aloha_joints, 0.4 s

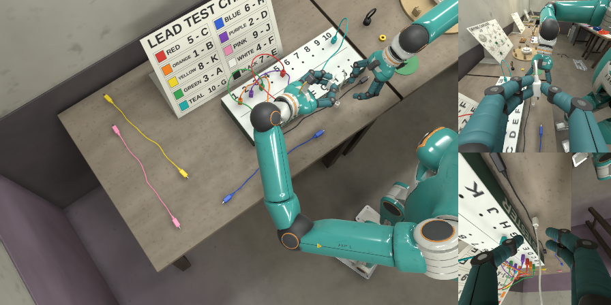R joints 78 71 -68 128 74 -59 -71, 423 -114 117, 23 37 -90, -86 52 0, 35, tips 0 -27 146, 12 26 147, -12 26 147. L joints 63 38 -15 93 112 -84 42, 470 30 301, -20 -90 -37, -97 22 0, 9, tips 0 17 145, 12 -9 146, -12 -8 147. Torso joints 455. Base. Camera 320 608 1351, 21 -24 -95, -77 -64 0
[1.103, 0.668, -0.263, 1.622, 1.962, -1.470, 0.725, 0.07, 0.000, 0.017, 0.145, 0.012, -0.009, 0.146, -0.012, -0.008, 0.147, 1.370, 1.235, -1.191, 2.239, 1.291, -1.026, -1.233, 0.28, 0.000, -0.027, 0.146, 0.012, 0.026, 0.147, -0.012, 0.026, 0.147, 0.455, 0.000, 0.000, 0.000]

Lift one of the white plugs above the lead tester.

[1.124, 0.614, -0.197, 1.646, 2.016, -1.377, 0.803, 0.00, 0.000, 0.008, 0.141, 0.012, -0.002, 0.143, -0.012, -0.001, 0.143, 1.369, 1.235, -1.191, 2.238, 1.290, -1.025, -1.234, 0.28, 0.000, -0.027, 0.146, 0.012, 0.025, 0.147, -0.012, 0.025, 0.147, 0.456, 0.000, 0.000, 0.000]
